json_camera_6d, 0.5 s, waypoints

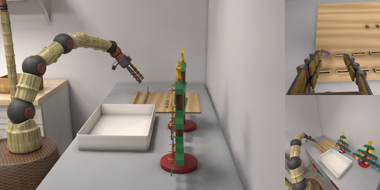R -21 -104 2112, 66 74 13, -11 26 -96, 56. Base. Camera 1410, -3 -96 -26
{"arm": {"position": [-0.021, -0.104, 2.112], "rotation": [0.746, -0.617, -0.250, -0.107, 0.260, -0.960], "gripper": 0.056}, "base": [0.000, 0.000, 0.000]}

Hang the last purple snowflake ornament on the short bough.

{"arm": {"position": [-0.022, -0.102, 2.149], "rotation": [0.742, -0.622, -0.251, -0.101, 0.267, -0.958], "gripper": 0.056}, "base": [0.000, 0.000, 0.000]}
